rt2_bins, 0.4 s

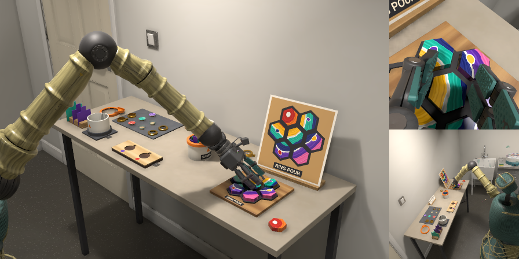R 670 -846 56, 21 -70 -68, -96 -29 0, 53. Base. Camera -589 -1414 910, 75 49 -43, 54 -84 -2

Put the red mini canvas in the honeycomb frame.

0 105 126 179 128 128 128 103 128 128 128
